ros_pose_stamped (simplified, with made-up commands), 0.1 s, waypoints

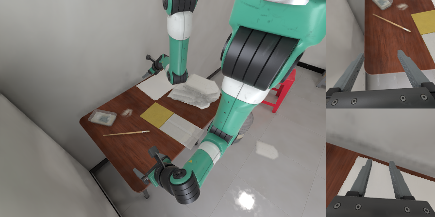R 109 -537 782, 47 -52 -71, -73 -69 3, 40. L 240 151 886, 34 -63 -69, -88 -48 0, 80. Base. Camera 225 391 1456, -17 -64 -75, -96 28 -2
right_pose: {position: {x: 0.1092, y: -0.5371, z: 0.7819}, orientation: {x: 0.851, y: -0.362, z: 0.343, w: 0.162}}
right_gripper: {position: 0.0403}
left_pose: {position: {x: 0.2397, y: 0.1512, z: 0.8858}, orientation: {x: 0.791, y: -0.471, z: 0.337, w: 0.200}}
left_gripper: {position: 0.0800}
base: {forward: 0.0000, left: 0.0000, turn_left: 0.000}

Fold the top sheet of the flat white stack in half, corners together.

right_pose: {position: {x: 0.0805, y: -0.5408, z: 0.7810}, orientation: {x: 0.822, y: -0.420, z: 0.338, w: 0.182}}
left_pose: {position: {x: 0.2398, y: 0.1513, z: 0.8865}, orientation: {x: 0.793, y: -0.467, z: 0.338, w: 0.199}}
base: {forward: -0.0004, left: -0.0003, turn_left: 0.000}
